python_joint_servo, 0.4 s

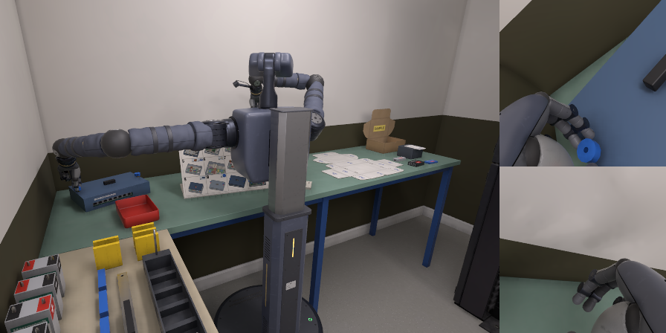R joints 129 36 -96 116 89 -103 104, 464 -144 329, 0 0 -100, 86 -50 0, 30, tips 15 24 124, 24 69 125, 6 69 125, -10 40 66, -21 39 60. L joints 82 99 -94 68 117 -48 -37, 391 728 84, 0 1 -100, -100 -9 0, 24, tips 14 -27 123, 25 -67 126, 5 -65 126, -10 -41 57, -22 -42 51. Torso joints 689. Base. Camera -947 565 547, 86 -42 -31, -44 -90 1
right.servo_j([2.245, 0.634, -1.677, 2.022, 1.560, -1.795, 1.812])
right.gripper.move(0.030)
right.move_thumb(0.015, 0.024, 0.124)
right.move_index(0.024, 0.069, 0.125)
right.move_middle(0.006, 0.069, 0.125)
right.move_ring(-0.010, 0.040, 0.066)
right.move_little(-0.021, 0.039, 0.060)
left.servo_j([1.434, 1.732, -1.640, 1.185, 2.037, -0.830, -0.641])
left.gripper.move(0.024)
left.move_thumb(0.014, -0.027, 0.123)
left.move_index(0.025, -0.067, 0.126)
left.move_middle(0.005, -0.065, 0.126)
left.move_ring(-0.010, -0.041, 0.057)
left.move_little(-0.022, -0.042, 0.051)
torso.move(0.689)
base.move(0.000, 0.000, 0.000)

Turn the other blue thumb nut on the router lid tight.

right.servo_j([2.244, 0.635, -1.678, 2.023, 1.559, -1.794, 1.813])
right.move_thumb(0.014, 0.025, 0.124)
right.move_ring(-0.010, 0.040, 0.065)
left.servo_j([1.336, 1.782, -1.560, 1.436, 1.382, -0.762, 0.445])
left.gripper.move(0.026)
left.move_thumb(0.014, -0.026, 0.123)
left.move_index(0.025, -0.069, 0.126)
left.move_middle(0.005, -0.065, 0.125)
left.move_ring(-0.011, -0.042, 0.057)
left.move_little(-0.021, -0.042, 0.051)
